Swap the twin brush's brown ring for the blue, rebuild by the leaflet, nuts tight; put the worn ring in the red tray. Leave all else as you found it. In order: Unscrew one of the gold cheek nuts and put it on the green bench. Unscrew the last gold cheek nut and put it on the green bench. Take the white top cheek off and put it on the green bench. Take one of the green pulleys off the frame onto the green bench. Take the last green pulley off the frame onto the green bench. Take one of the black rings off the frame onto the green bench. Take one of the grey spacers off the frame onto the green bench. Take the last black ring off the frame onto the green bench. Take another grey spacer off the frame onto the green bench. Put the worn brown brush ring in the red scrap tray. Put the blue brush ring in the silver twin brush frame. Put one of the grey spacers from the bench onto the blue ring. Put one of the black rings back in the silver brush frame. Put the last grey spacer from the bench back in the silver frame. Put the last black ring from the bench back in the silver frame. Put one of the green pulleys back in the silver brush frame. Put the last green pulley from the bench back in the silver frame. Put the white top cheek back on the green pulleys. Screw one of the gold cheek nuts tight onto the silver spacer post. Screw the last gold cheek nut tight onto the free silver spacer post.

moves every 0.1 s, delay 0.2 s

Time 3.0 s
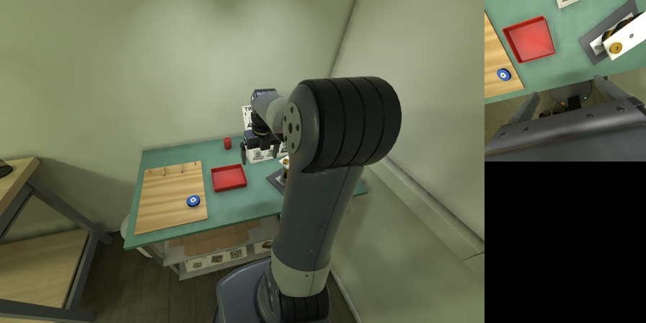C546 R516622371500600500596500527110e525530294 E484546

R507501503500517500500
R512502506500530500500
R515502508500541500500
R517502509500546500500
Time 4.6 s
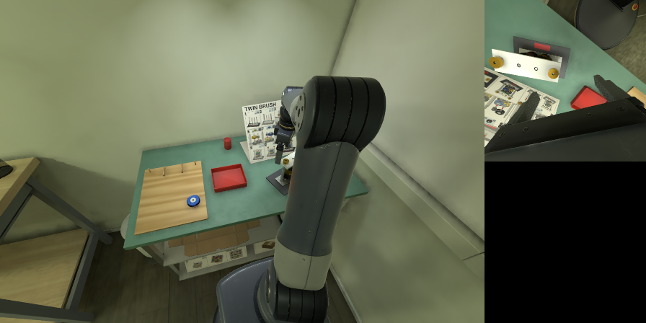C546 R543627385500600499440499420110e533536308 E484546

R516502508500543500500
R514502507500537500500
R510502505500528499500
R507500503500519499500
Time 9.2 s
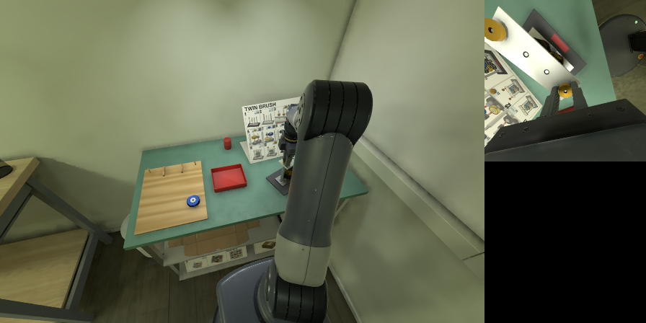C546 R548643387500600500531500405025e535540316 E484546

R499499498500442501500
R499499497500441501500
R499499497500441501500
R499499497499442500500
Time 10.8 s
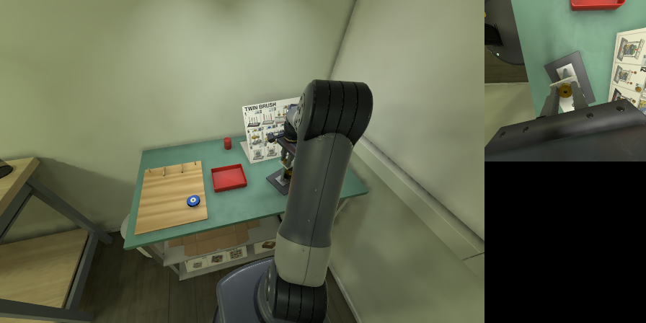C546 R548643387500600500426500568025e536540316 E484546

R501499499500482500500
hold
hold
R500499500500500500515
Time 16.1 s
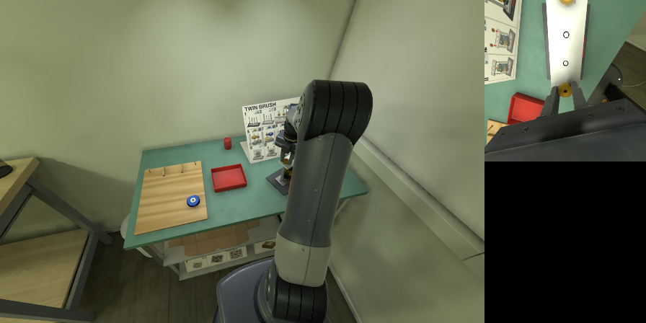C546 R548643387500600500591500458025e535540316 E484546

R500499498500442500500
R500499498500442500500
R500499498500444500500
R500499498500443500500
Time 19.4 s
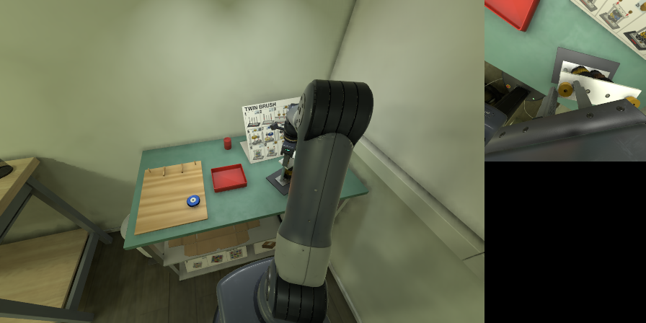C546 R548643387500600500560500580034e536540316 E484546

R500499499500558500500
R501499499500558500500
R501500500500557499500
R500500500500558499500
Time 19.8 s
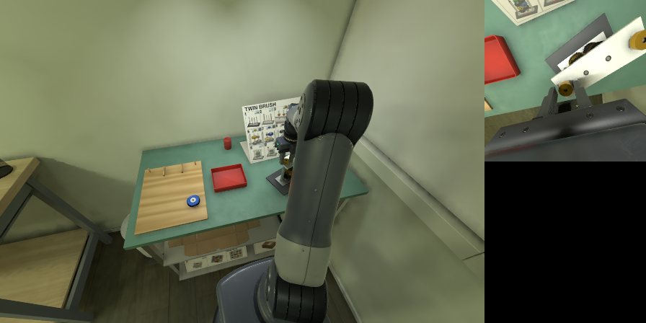C546 R548642387500600500600500506034e536540316 E484546

R499500499500557500500
R500499499500557500500
R501499499500558500500
R500499499500558500500
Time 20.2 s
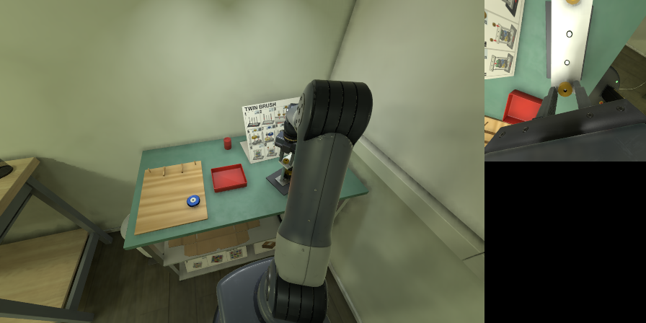C546 R548643387500600500569500428034e535540316 E484546

R500500499500557500500
R500500500500557500500
R500500500500557500500
R500499499500556499500
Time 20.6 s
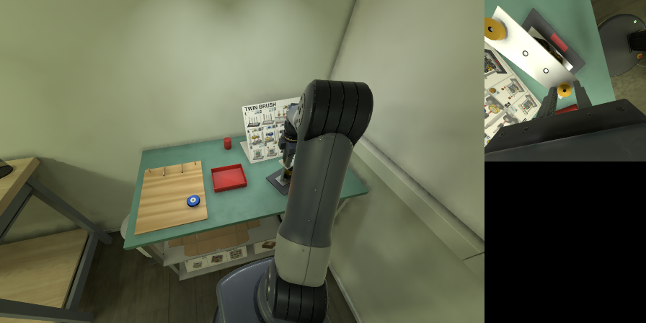C546 R548643387500600500489500401034e536540316 E484546

R500499499500544499500
R500499499500531500482
R500499499500517500500
R501500500500506500500
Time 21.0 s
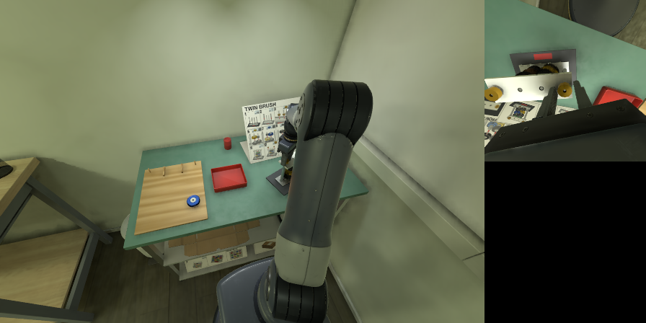C546 R548643387500600500421500438033e535540316 E484546

hold
R500500499
hold
hold
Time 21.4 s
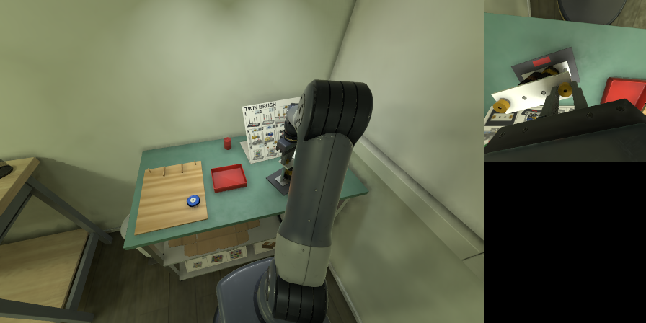C546 R548643387500600500418500443026e536540316 E484546

R500500499500488500500
R500500499500474500500
R500500499500459500500
R500499499500448501500
R499499499500443501500
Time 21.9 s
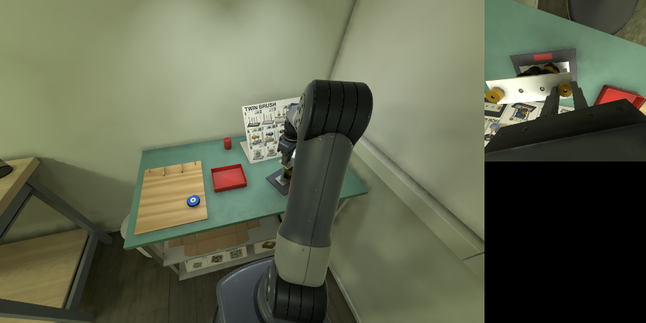C546 R548643387500600500444500417026e535540316 E484546

R499499499500442501500
R499499499500442501500
R499499498500443501500
R499499498500443501500
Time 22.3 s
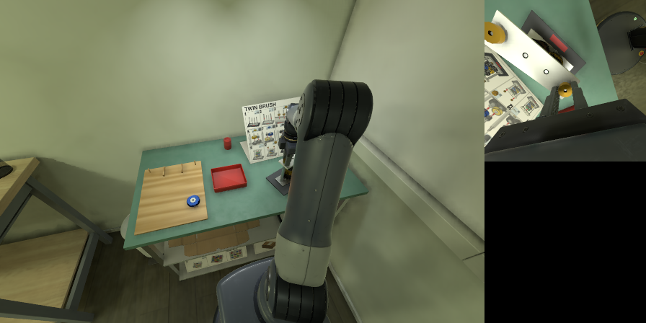C546 R548642387500600500528500404026e535540316 E484546

R500499498500443501500
R500499498500444501500
R500499498500442501500
R500499498500442501500
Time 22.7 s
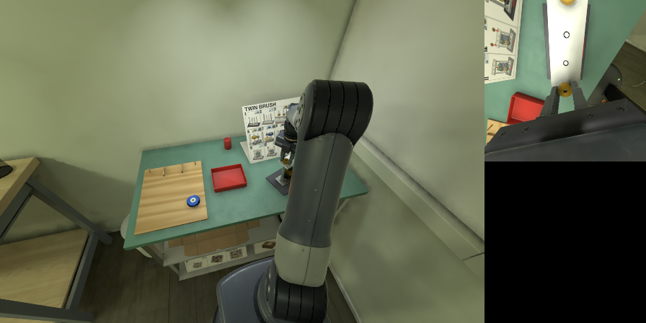C546 R548642387500600500591500459026e535540316 E484546

R500499498500443501500
R500499498500443501500
R500499498500444500500
R500499498500443500500
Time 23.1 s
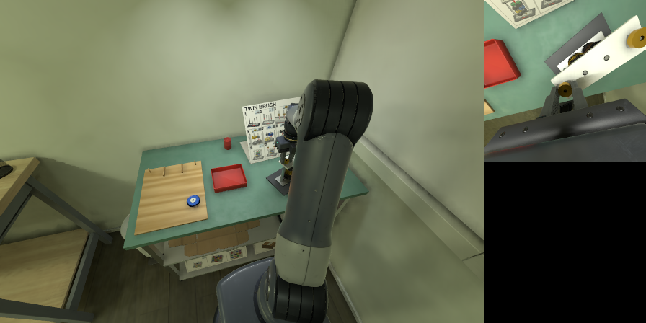C546 R548642387500600501590500544026e535540316 E484546

R500499498499443500500
R500499498500442500500
R500499498500442501500
R500499498499443500500
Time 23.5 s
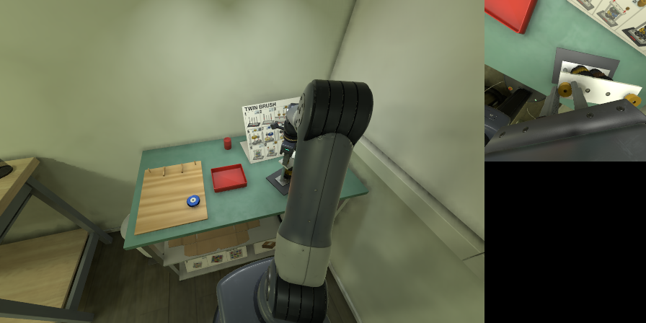C546 R548642387500600501524499597026e535540316 E484546

R500499498500443500500
R500499499500443500500
R500499499500446500500
R500499499500455500500
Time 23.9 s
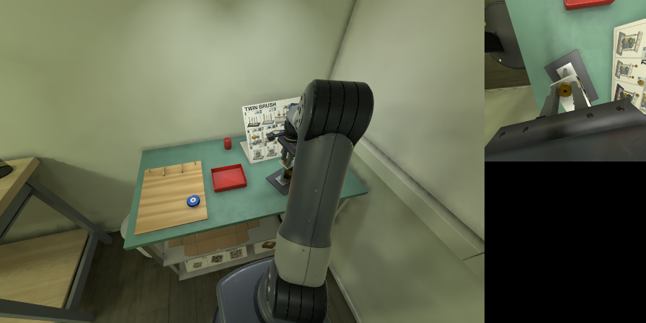C546 R548642387500600500441500581026e535540316 E484546

R500499499500467500500
R500499499500482500500
hold
hold
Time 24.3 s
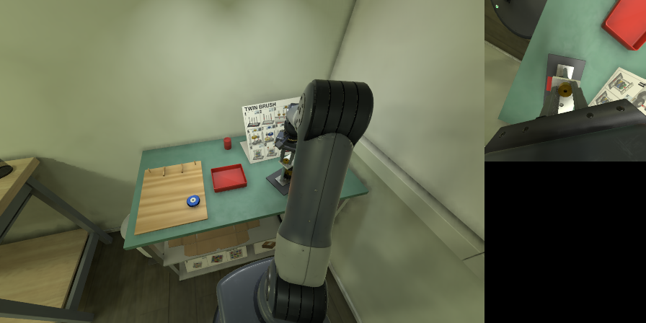C546 R548642387500600500409500542026e535540316 E484546

R500499499500500500515
R500499499500500500509
hold
hold
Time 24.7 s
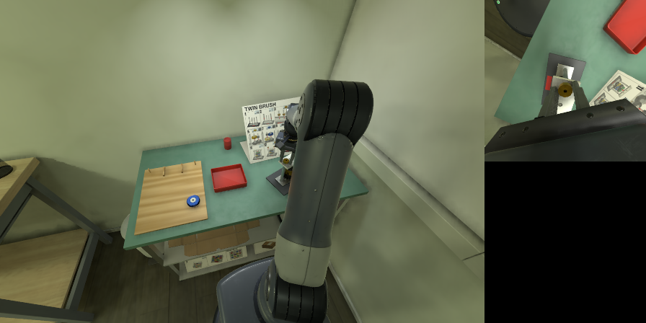C546 R548642387500600500409500541035e535540316 E484546

R500500499500502500500
R500500499500512500500
R500500499500525500500
R501499500500540500500
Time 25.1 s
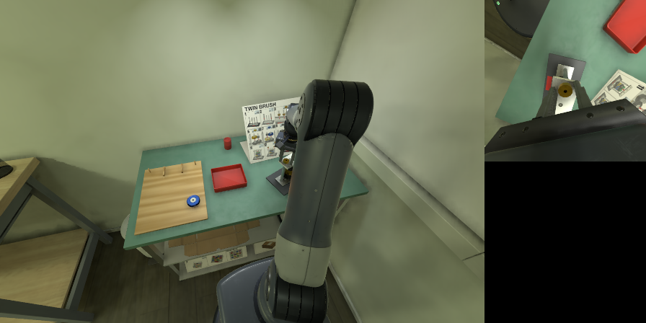C546 R548642387500600500413500548035e535540316 E484546

R501499500500551500500
R500500499500556500500
R500500499500557500500
R500499499500558500500
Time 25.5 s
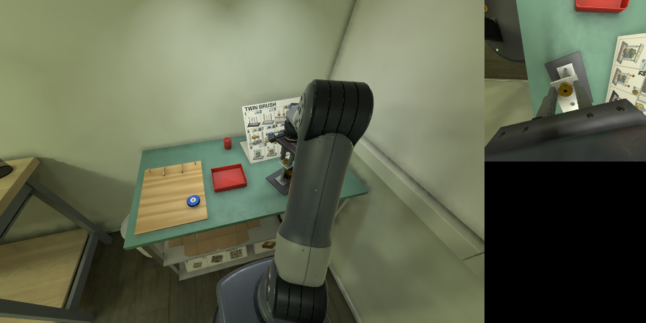C546 R548642387500600500477500597035e535540316 E484546

R500499499500557500500
R500499499500556500500
R500500500500557500500
R500500500500558500500
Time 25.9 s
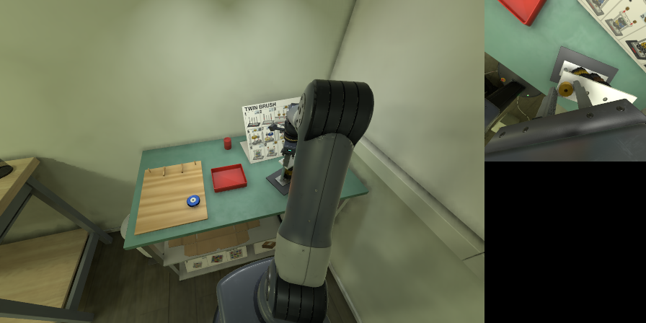C546 R548642387500600500550500587035e535540316 E484546

R500500499499558500500
R500499499500558500500
R500499500500557500500
R500499499500557500500
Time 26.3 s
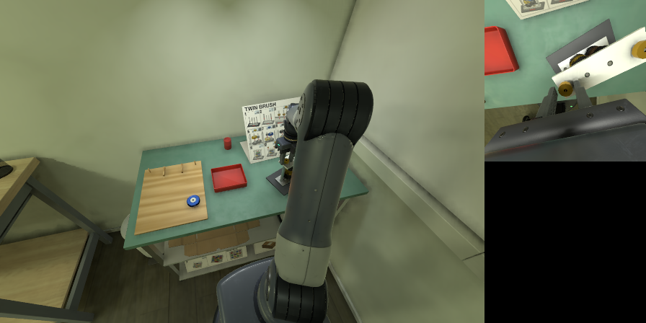C546 R548642387500600500599500517035e535540316 E484546

R501500499500557500500
R501499499500557500500
R500499500500556500500
R500500500500557500500
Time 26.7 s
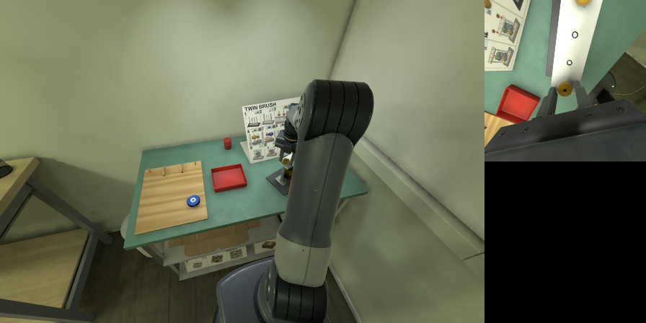C546 R548642387500600500577500436035e536540316 E484546

R500500499500557500500
R500499499500558500500
R500499499500557500500
R500500499500557500500
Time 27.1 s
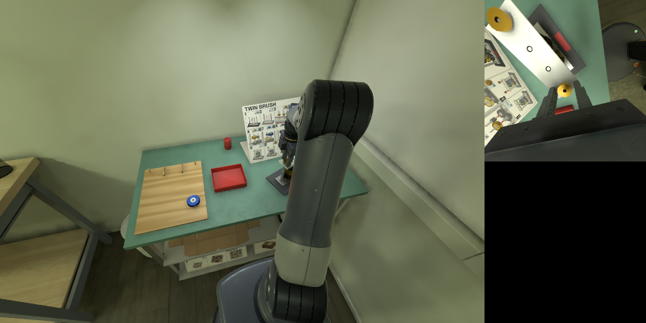C546 R548642387500600500500500400035e536540316 E484546

R500500499500556500500
R500499500500545500500
R500499500500532500481
R500500499500517500500
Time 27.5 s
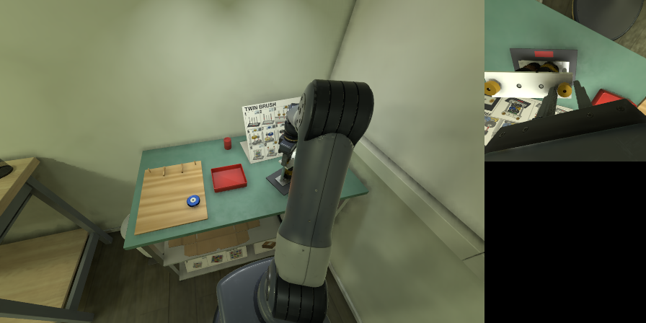C546 R548642387500600500429500430035e536540316 E484546

R500500499500506500500
hold
hold
hold
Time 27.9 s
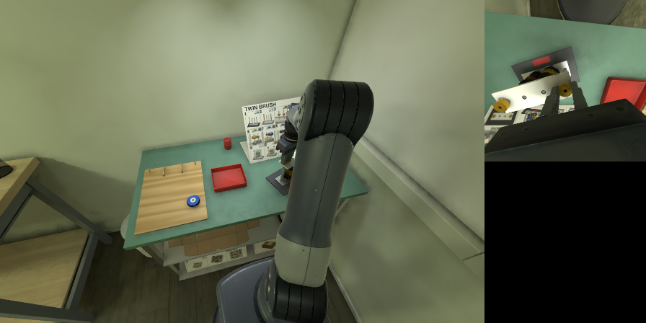C546 R548642387500600501418500443025e536540316 E484546

R500499499500487500500
R500499499500473500500
R500499499500459500500
R500499499500449500500
R500499499500444500500
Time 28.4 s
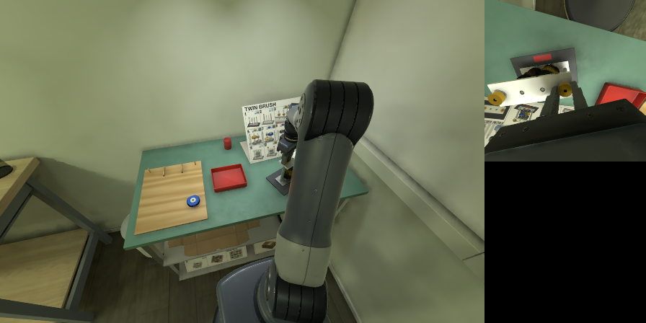C546 R548642387500600500437500422025e536540316 E484546

R500499498500442500500
R500499498500443500500
R500499498500442500500
R500499498500443500500
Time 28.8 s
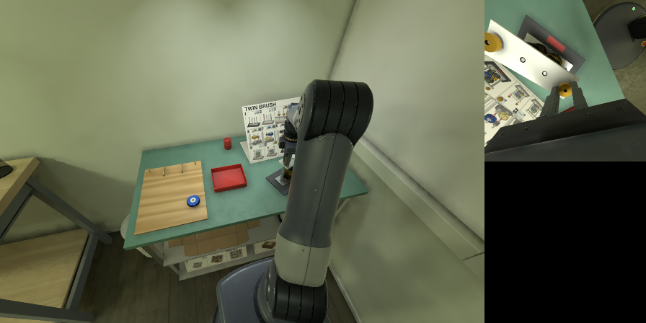C546 R548642387500600500517500401025e535540316 E484546

R500499498500443500500
R500499498500443501500
R500499498500443501500
R500499498500442501500
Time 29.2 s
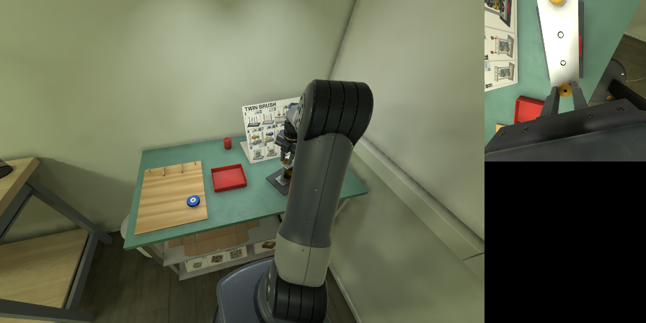C546 R548642387500600500586500449025e535540316 E484546

R500499498500443501500
R500499498500443501500
R500499498500442501500
R500499498500443500500
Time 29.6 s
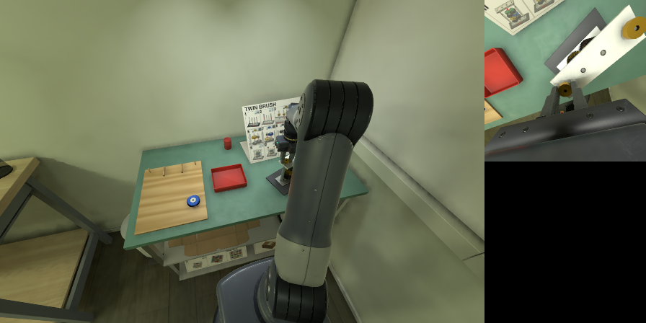C546 R548642387500600500594500534025e535540316 E484546

R500499498500443500500
R500499498499443500500
R500499498500443500500
R500499498500443501500
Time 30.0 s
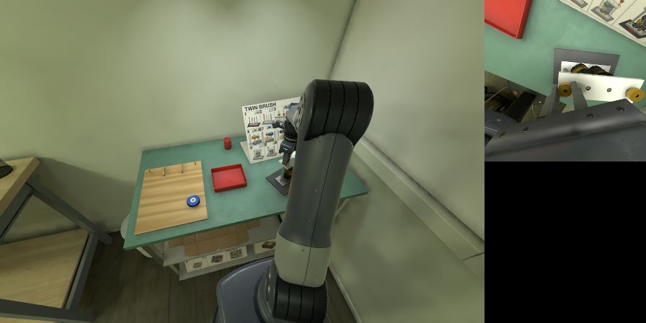C546 R548642387500600500535500594025e535540316 E484546

R500499498499443500500
R500499498500443500500
R500499498500445500500
R500499499500454500500
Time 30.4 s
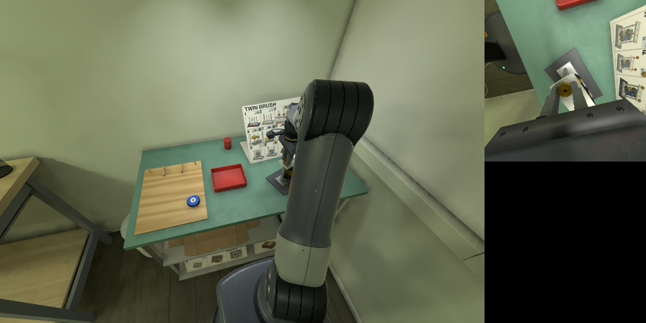C546 R548642387500600500451500587025e535540316 E484546

R500499499500468500500
R500499499500482500500
hold
hold
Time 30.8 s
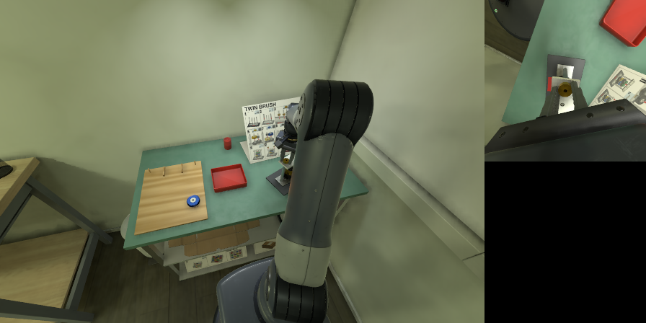C546 R548642387500600500410500543025e535540316 E484546

hold
R500499499500500500515
R500499499500500500509
hold
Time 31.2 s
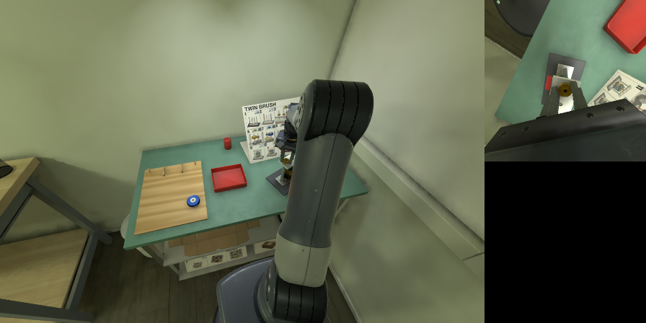C546 R548642387500600500409500541029e535540316 E484546

hold
R500500499500507500500
R500500499500518500500
R500499499500532500500
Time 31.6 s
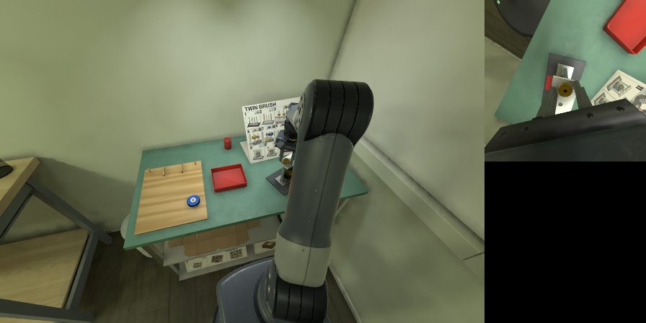C546 R548642387500600500413500549034e535540316 E484546

R500499499500546500500
R500500499500554500500
R501500499500557500500
R501499500500557500500
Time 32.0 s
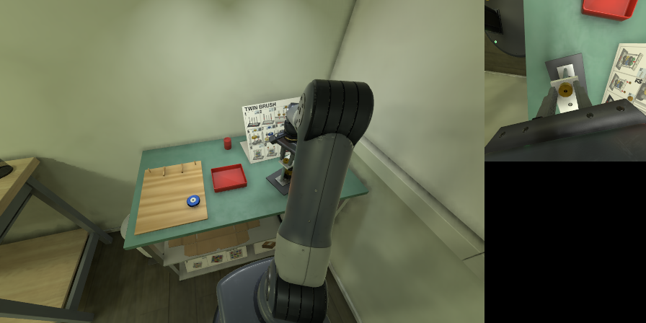C546 R548642387500600500456500590034e535540316 E484546

R500499500500557500500
R500500499500557500500
R500500499500557500500
R500499499500557500500
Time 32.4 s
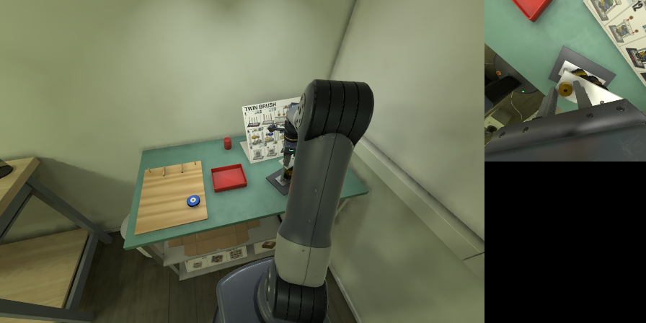C546 R548642387500600500541500591034e535540316 E484546

R500499500500558500500
R500500499500558500500
R500500499500557500500
R500499499500558500500
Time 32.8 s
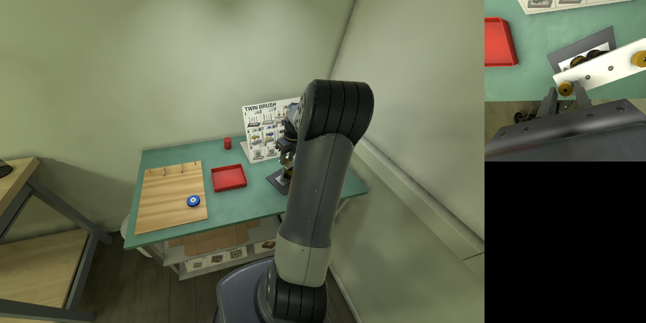C546 R548642387500600500596500528034e535540316 E484546

R500499500500557500500
R500499500500557500500
R500500499500558500500
R500500499500558500500
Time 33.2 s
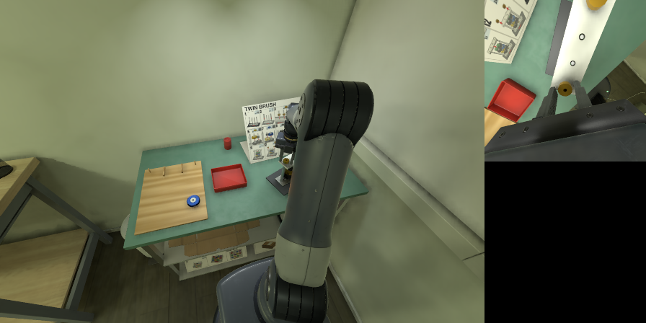C546 R548642387500600500583500445034e535540316 E484546

R501499499500558500500
R501499499500557500500
R500499500500557500500
R500500500500557500500
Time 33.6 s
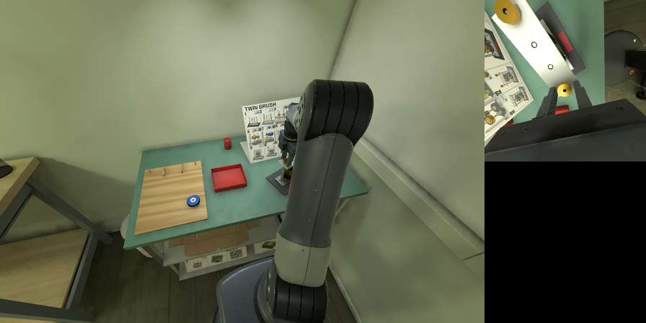C546 R548642387500600500511500401034e535540316 E484546

R500500499500557500500
R500500499500551500500
R500499499500540500500
R500499499500525500482
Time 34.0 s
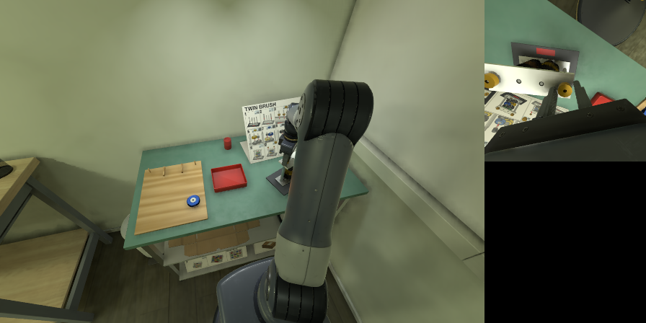C546 R548642387500600500433500425034e536540316 E484546

hold
R500500500500502500500
hold
hold
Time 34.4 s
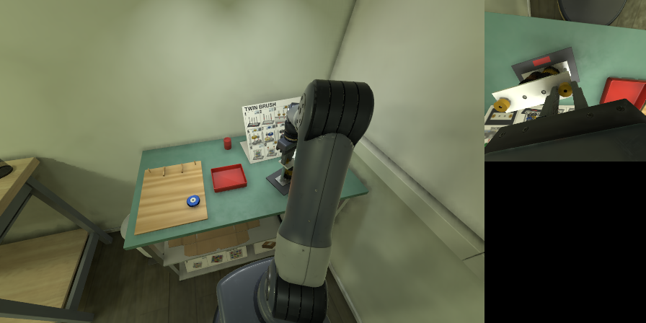C546 R548642387500600500418500442026e536540316 E484546

hold
R500500499500488500500
R500500499500475500500
R500500499500461500500
R499500499500451500500
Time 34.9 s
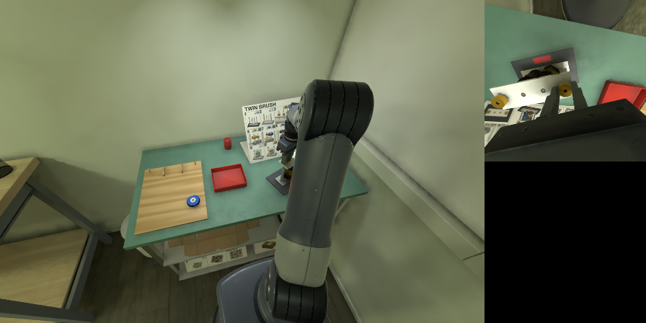C546 R548642387500600500431500428025e535540316 E484546

R499500499500446500500
R499500499500445500500
R499500499500445501500
R499499498500445501500
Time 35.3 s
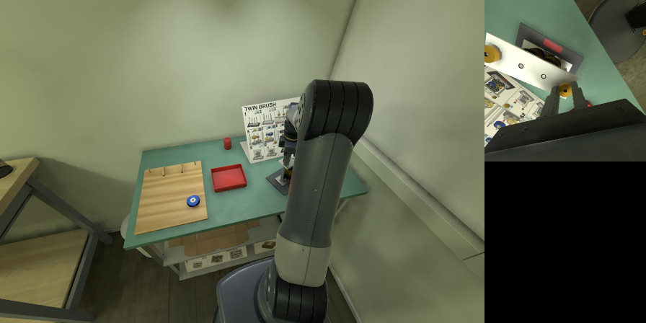C546 R548642387500600500503500400025e535540316 E484546

R499499498500444501500
R499499498500445501500
R499499498500445501500
R499499498500445501500
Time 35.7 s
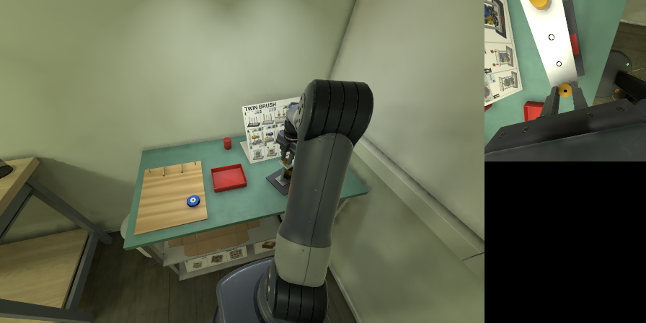C546 R548642387500600500576500435025e535540316 E484546

R500499498500445501500
R500499498500446501500
R500499498500446501500
R500499498500445500500
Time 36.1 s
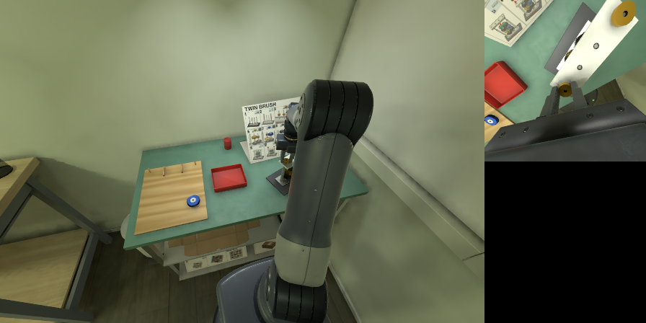C546 R548642387500600500599500514025e535540316 E484546

R500499498500444500500
R500499498500445501500
R500499498500445501500
R500499498500445500500
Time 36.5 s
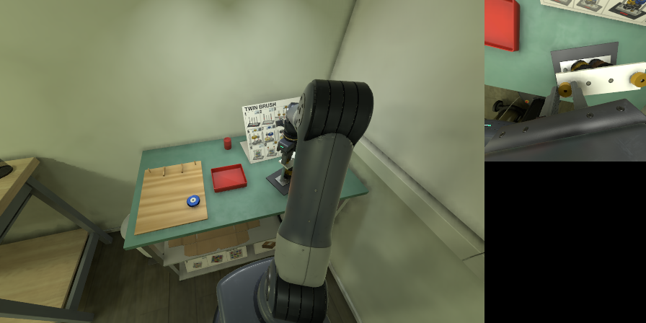C546 R548642387500600500556500583025e535540316 E484546

R501499498500445500500
R501498499500444500500
R501498499500445500500
R500498499500447500500
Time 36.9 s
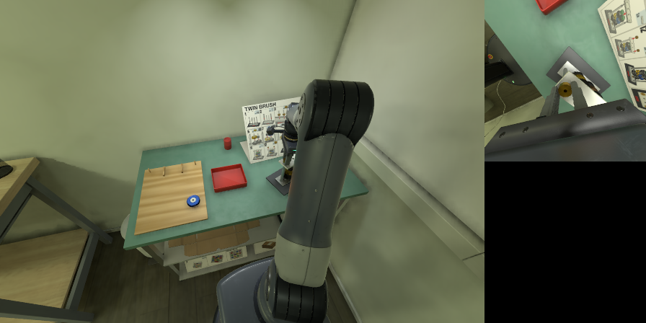C546 R548641387500600500465500594025e535540316 E484546

R500497499500456500500
R500497499500469500500
R500499499500483500500
hold
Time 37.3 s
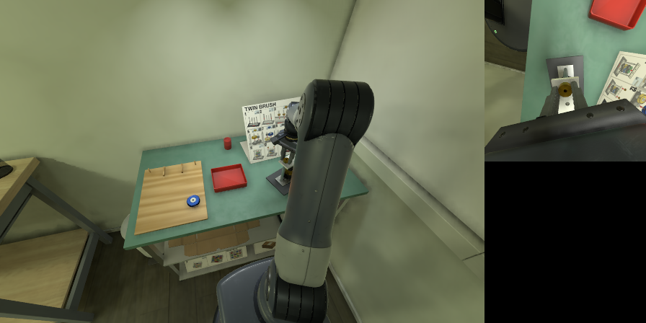C546 R548641387500600500421500562025e535540315 E484546

hold
hold
R501501500
R501502500
R500501499
